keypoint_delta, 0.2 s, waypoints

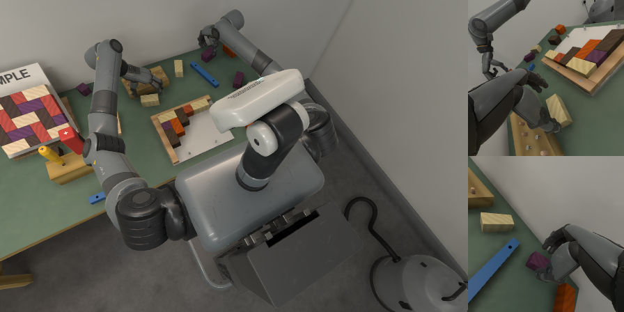R -34 826 899, -3 100 2, -75 -3 66, 45, tips 17 16 123, 26 78 124, 6 78 124, -13 41 66. L -271 832 633, 4 100 2, -97 5 -26, 81, tips 17 2 124, 28 -95 125, 6 -95 125, -13 -40 67. Base. Camera 905, 9 91 40, 99 -10 0

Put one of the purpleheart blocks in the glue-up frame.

R501509522505501500496501503t500500500i500500500m500500500r500500500 L498503500505499502497499497t500499500i500500500m500501500r500500500 B500500500
